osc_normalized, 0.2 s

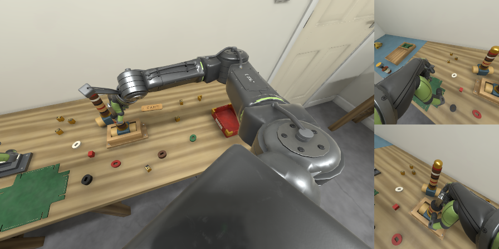R 516 -70 136, 6 39 -92, 99 -16 -1, 29, tips 17 16 107, 16 78 107, 6 44 74, -10 41 65, -21 39 59. L 483 175 236, 16 -35 -92, -91 -41 0, 30, tips 16 -16 107, 16 -78 107, 6 -43 74, -10 -40 66, -21 -39 60. Base. Head -41 53. Camera 78 -48 546, 45 -40 -80, -66 -75 0

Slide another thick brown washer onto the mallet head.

[-0.006, -0.029, 0.005, 0.000, 0.000, 0.000, 0.43, -0.002, 0.013, -0.002, 0.004, -0.014, -0.003, 0.000, 0.000, 0.000, 0.000, -0.007, 0.007, 0.000, 0.000, 0.000, 0.000, 0.000, 0.000, 0.000, 0.000, 0.000, 0.38, 0.000, 0.000, 0.000, 0.000, 0.000, 0.000, 0.000, 0.000, 0.000, 0.000, 0.000, 0.000, 0.000, 0.000, 0.000, 0.000, 0.000, 0.000, 0.000, 0.000]
